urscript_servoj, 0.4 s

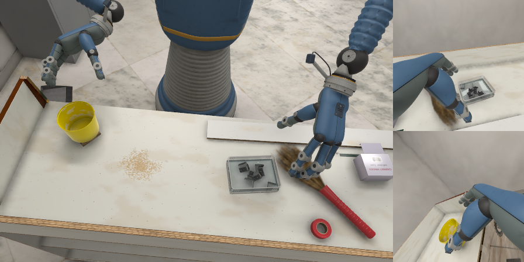R joints 78 68 68 138 -13 94 9, 641 -396 165, 92 24 -31, 25 -97 0, 154, tips 27 -18 196, 37 167 199, 7 168 199, -22 169 194. L joints 134 41 13 98 8 2 -24, 797 379 150, 16 -43 -89, -98 -19 -9, 154, tips 26 18 196, 37 -167 198, 7 -168 200, -22 -169 194. Torso joints 226. Camera 1263 98 936, -52 -3 -86, -14 99 5
servoj([1.3603, 1.1953, 1.1812, 2.4083, -0.2280, 1.6383, 0.1512]) # right
rq_move(0) # right
set_thumb([0.027, -0.018, 0.196]) # right
set_index([0.037, 0.167, 0.199]) # right
set_middle([0.007, 0.168, 0.199]) # right
set_ring([-0.022, 0.169, 0.194]) # right
servoj([2.3312, 0.7204, 0.2289, 1.7053, 0.1423, 0.0406, -0.4223]) # left
rq_move(0) # left
set_thumb([0.026, 0.018, 0.196]) # left
set_index([0.037, -0.167, 0.198]) # left
set_middle([0.007, -0.168, 0.200]) # left
set_ring([-0.022, -0.169, 0.194]) # left
set_torso([0.226])

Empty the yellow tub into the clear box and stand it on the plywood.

halt
